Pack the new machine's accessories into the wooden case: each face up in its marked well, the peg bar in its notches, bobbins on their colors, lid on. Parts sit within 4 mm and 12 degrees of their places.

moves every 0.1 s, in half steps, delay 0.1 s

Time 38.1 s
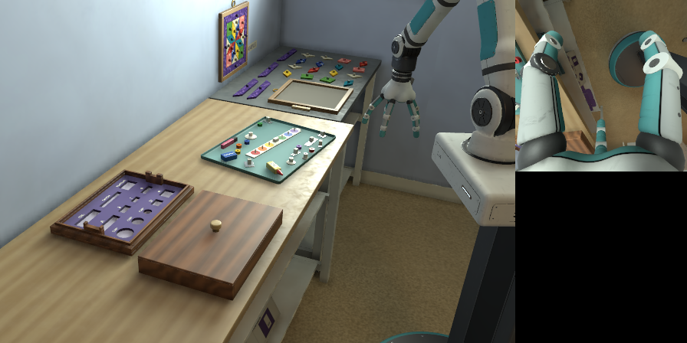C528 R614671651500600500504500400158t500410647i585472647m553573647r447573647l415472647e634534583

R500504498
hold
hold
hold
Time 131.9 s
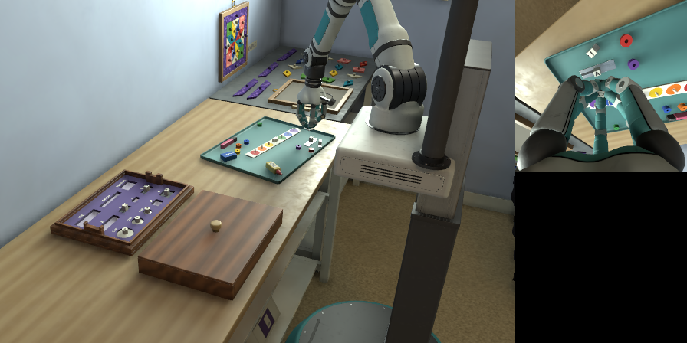C528 R551696707500600501404500528010t500488645i511496645m507510645r491512646l488496643e573554647

R410480407498522500500
R410484407500522502500i488506492m492490492r513488489
R410486407500522502500
R412488407498524502500
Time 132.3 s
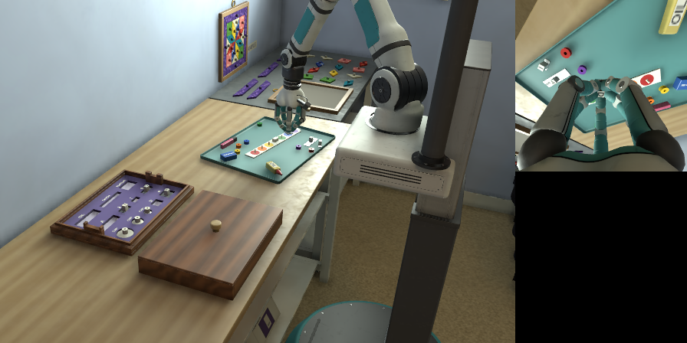C528 R531692687501600501410500544010t500488645i511496645m507510645r491512646l488496643e564548635

R409490409498524502500
R409494409498522502500
R409496409498522502500
R409496409500522502500
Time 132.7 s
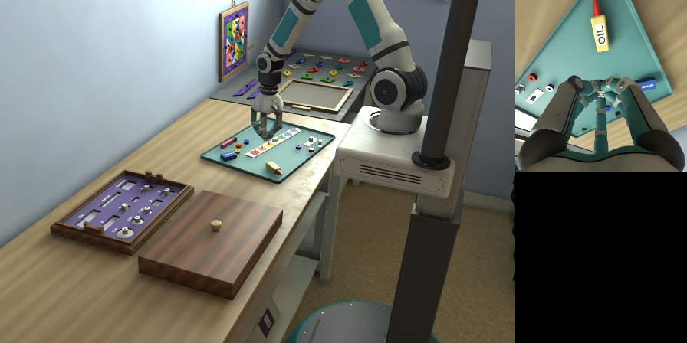C528 R511690666500600500420500560010t500488645i511496645m507510645r491512646l488496643e556546625

R407496409500522502500
R407498409498524502500i489506493m492490493r513488490l508502496
R409502409498524502500
R409504409498522502500
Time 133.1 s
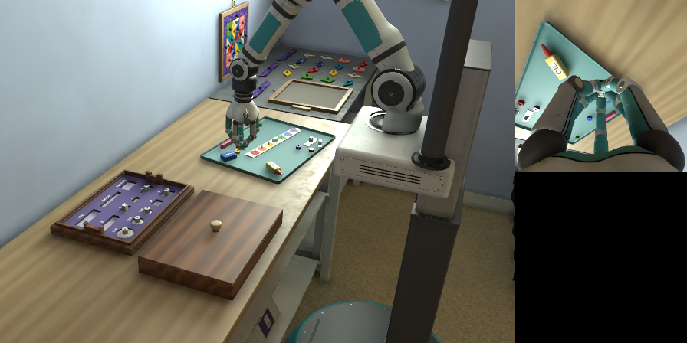C528 R491690646500600501431500573010t500488645i511496645m507510645r491512646l488496643e546548615

R409504409498522500500
R407506409500522502500
R409508409500522502500
R411510411498522502500
